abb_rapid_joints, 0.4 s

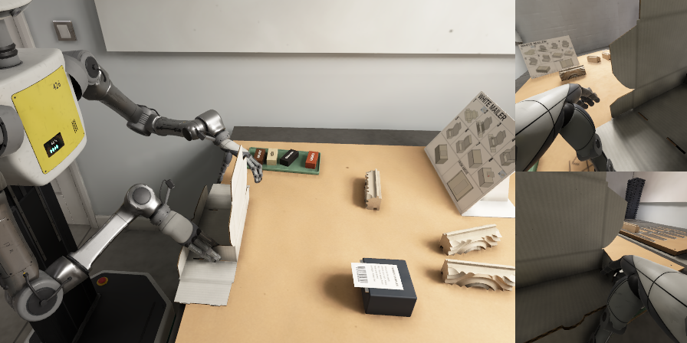R joints 6 13 -56 114 -35 -87 108, 495 -47 18, 40 32 -86, 73 -68 8, 104, tips 8 -20 128, 27 117 132, 5 128 128, -8 117 129. L joints 6 40 -22 121 37 -56 38, 559 229 52, 4 -43 -90, -98 14 -11, 104, tips 7 21 129, 25 -120 129, 6 -122 129, -11 -122 126. Torso joints 727. Base. Camera 737 -811 805, -9 82 -56, 100 9 -2
T_ROB_R: MoveAbsJ [6.1,13.3,-55.8,114.1,-34.9,-87.2,108.0], vmax, fine, tool0;
T_ROB_R: g_MoveTo 103.7;
T_ROB_R: Set_thumb [7.6,-19.9,128.0];
T_ROB_R: Set_index [27.3,117.1,131.8];
T_ROB_R: Set_middle [5.1,128.1,128.4];
T_ROB_R: Set_ring [-7.9,117.5,129.1];
T_ROB_L: MoveAbsJ [6.0,40.3,-21.6,120.9,37.4,-56.3,38.1], vmax, fine, tool0;
T_ROB_L: g_MoveTo 103.7;
T_ROB_L: Set_thumb [7.4,20.6,128.6];
T_ROB_L: Set_index [24.9,-120.0,129.3];
T_ROB_L: Set_middle [6.2,-121.6,129.2];
T_ROB_L: Set_ring [-11.0,-122.3,126.2];
Set_torso [727.0];
Set_base [0.0,0.0,0.0];

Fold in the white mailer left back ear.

T_ROB_R: MoveAbsJ [5.8,13.5,-55.1,114.0,-32.4,-85.8,108.4], vmax, fine, tool0;
T_ROB_R: Set_thumb [7.8,-19.9,128.0];
T_ROB_R: Set_index [25.0,118.3,131.3];
T_ROB_R: Set_middle [6.2,119.5,131.4];
T_ROB_R: Set_ring [-11.1,114.4,130.6];
T_ROB_L: MoveAbsJ [5.9,36.9,-23.9,119.9,32.9,-56.4,38.8], vmax, fine, tool0;
T_ROB_L: Set_thumb [7.1,20.4,126.9];
T_ROB_L: Set_index [25.0,-121.8,128.2];
T_ROB_L: Set_middle [6.2,-121.5,130.1];
T_ROB_L: Set_ring [-11.0,-121.9,126.3];
